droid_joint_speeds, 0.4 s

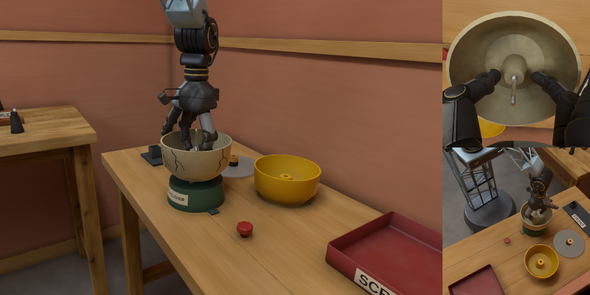R joints 24 39 32 106 -29 44 -57, 701 3 146, -1 0 -100, 16 99 -1, 52, tips 0 -39 176, 30 125 157, 0 37 178, -30 125 157. Torso joints 511. Camera 225 -576 420, 66 67 -34, 72 -69 3

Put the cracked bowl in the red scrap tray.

[0.00, 0.01, -0.01, 0.00, 0.00, -0.01, 0.00, 0.66, 0.000, 0.000, 0.000, 0.000, 0.000, 0.000, 0.000, 0.000, 0.000, 0.000, 0.000, 0.000, 0.000]
